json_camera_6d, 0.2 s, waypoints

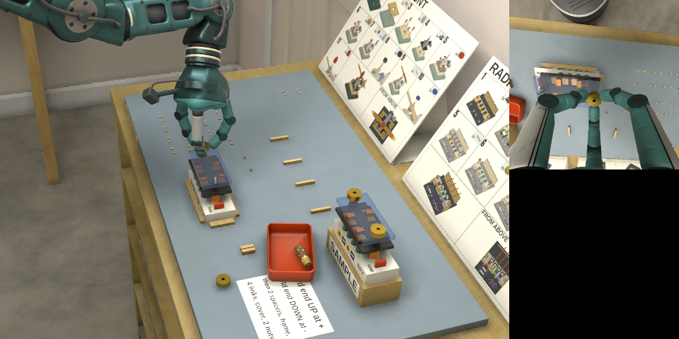R -92 -47 1374, -2 80 61, 13 -60 79, 20, tips 0 -19 152, 16 9 152, -15 9 151. Base. Camera 1737, 2 -80 -61
{"arm": {"position": [-0.092, -0.047, 1.374], "rotation": [-0.991, -0.095, 0.092, 0.131, -0.599, 0.790], "gripper": 0.020, "thumb": [0.000, -0.019, 0.152], "index": [0.016, 0.009, 0.152], "middle": [-0.015, 0.009, 0.151]}, "base": [0.000, 0.000, 0.000]}

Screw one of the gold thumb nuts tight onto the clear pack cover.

{"arm": {"position": [-0.092, -0.048, 1.374], "rotation": [-0.995, -0.074, 0.065, 0.096, -0.602, 0.793], "gripper": 0.023, "thumb": [0.000, -0.021, 0.152], "index": [0.017, 0.010, 0.152], "middle": [-0.017, 0.010, 0.151]}, "base": [0.000, 0.000, 0.000]}
